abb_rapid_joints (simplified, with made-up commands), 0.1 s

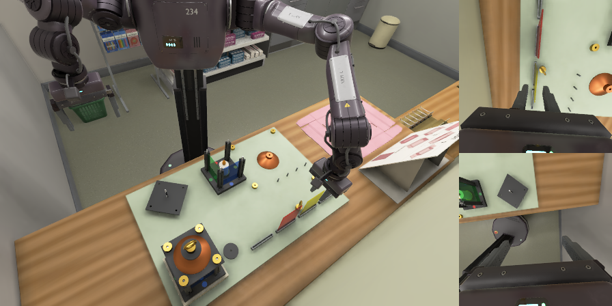R joints 149 51 -134 123 -77 30 127, 403 -249 343, 0 0 -100, 41 -91 0, 110. L joints 99 43 -124 59 -68 20 44, 582 413 149, 0 0 -100, -90 -44 0, 30. Torso joints 821. Base. Camera 923 44 818, -61 11 -78, 11 99 6
T_ROB_R: MoveAbsJ [148.6,51.3,-134.5,122.8,-76.6,30.1,127.3], v10, fine, tool0;
T_ROB_R: g_MoveTo 110.0;
T_ROB_L: MoveAbsJ [98.5,42.8,-124.4,58.7,-68.0,19.6,43.9], v10, fine, tool0;
T_ROB_L: g_MoveTo 29.7;
Set_torso [820.7];
Set_base [0.0,0.0,0.0];

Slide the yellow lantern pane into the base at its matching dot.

T_ROB_L: MoveAbsJ [97.9,42.7,-124.4,58.3,-67.5,19.6,43.9], v30, fine, tool0;
Set_base [0.0,0.1,0.0];
